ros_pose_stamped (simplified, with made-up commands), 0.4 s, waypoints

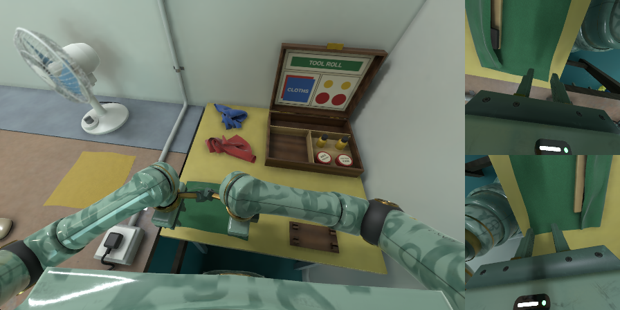R 284 -9 833, 0 0 -100, 99 -11 0, 35. L 295 170 830, -1 0 -100, -99 11 1, 34. Base. Head 3 54. Camera 133 4 1380, 58 3 -81, 5 -100 0
right_pose: {position: {x: 0.2840, y: -0.0094, z: 0.8330}, orientation: {x: 0.744, y: 0.668, z: 0.000, w: 0.003}}
right_gripper: {position: 0.0350}
left_pose: {position: {x: 0.2950, y: 0.1701, z: 0.8299}, orientation: {x: 0.667, y: -0.745, z: -0.004, w: 0.002}}
left_gripper: {position: 0.0343}
base: {forward: 0.0000, left: 0.0000, turn_left: 0.000}
head: {pan: 0.051, tilt: 0.949}

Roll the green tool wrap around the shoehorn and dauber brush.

right_pose: {position: {x: 0.2790, y: -0.0131, z: 0.7932}, orientation: {x: 0.744, y: 0.668, z: 0.001, w: 0.003}}
left_pose: {position: {x: 0.3005, y: 0.1695, z: 0.7939}, orientation: {x: 0.667, y: -0.745, z: -0.006, w: 0.004}}
base: {forward: 0.0000, left: 0.0001, turn_left: 0.000}
head: {pan: 0.053, tilt: 0.949}
